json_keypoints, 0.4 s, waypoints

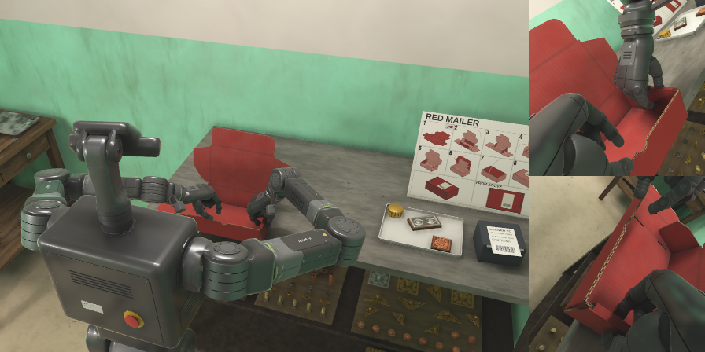R 495 -131 881, 13 -14 -98, 1 99 -14, 0, tips 17 35 122, 17 53 122, 6 46 62, -10 42 56, -22 42 51. L 426 7 949, 19 -27 -94, -79 53 -31, 5, tips 15 -32 124, 16 -62 126, 6 -43 73, -10 -41 63, -21 -38 58. Base. Camera -594 -537 1944, 75 28 -60, 33 -94 -3
{"right": {"points": [479.3, -113.8, 998.8, 494.9, -140.5, 882.4, 495.0, -120.6, 879.6], "thumb": [16.5, 34.8, 122.5], "index": [17.5, 52.9, 122.1], "middle": [6.4, 46.0, 62.2], "ring": [-10.4, 42.0, 56.0], "little": [-21.9, 41.7, 50.6]}, "left": {"points": [403.3, 39.9, 1062.4, 416.0, 13.6, 945.3, 436.2, 0.2, 953.3], "thumb": [15.2, -31.9, 124.4], "index": [15.6, -61.5, 125.7], "middle": [6.4, -43.3, 73.2], "ring": [-9.7, -40.8, 63.3], "little": [-21.0, -38.2, 57.8]}, "base": [0.0, 0.0, 0.000]}

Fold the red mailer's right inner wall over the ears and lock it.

{"right": {"points": [477.9, -112.4, 996.5, 493.6, -139.4, 880.2, 493.7, -119.6, 877.4], "thumb": [20.3, 67.2, 105.8], "index": [21.3, 32.3, 110.9], "middle": [6.5, 45.0, 62.6], "ring": [-10.6, 42.2, 55.8], "little": [-21.5, 41.7, 50.5]}, "left": {"points": [347.0, -36.1, 1010.4, 387.0, -73.0, 902.7, 406.9, -81.4, 916.0], "thumb": [15.5, -31.5, 124.4], "index": [15.5, -61.5, 125.7], "middle": [6.4, -43.3, 74.2], "ring": [-9.7, -39.8, 65.6], "little": [-21.3, -39.5, 59.7]}, "base": [0.0, -0.3, 0.000]}
